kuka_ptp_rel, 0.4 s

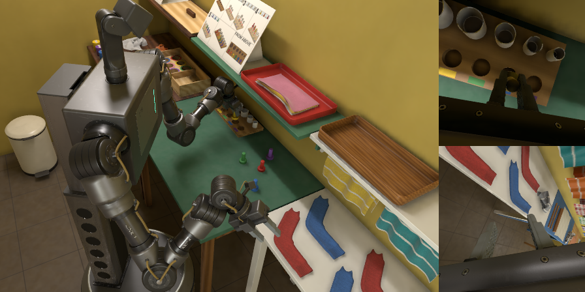R joints 24 17 -21 131 14 -108 -74, 548 -251 271, 69 -6 -72, 72 -6 69, 50. L joints 13 5 55 107 -5 -95 -10, 396 614 82, 33 27 -91, 65 -76 0, 17. Torso joints 765. Base. Camera 434 -893 1155, -6 75 -66, 99 12 5

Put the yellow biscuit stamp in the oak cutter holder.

L: PTP_REL {A1 2.77, A2 3.70, A3 10.54, A4 -5.15, A5 -0.40, A6 1.15, A7 -7.97}
L: GRIP(14.6)
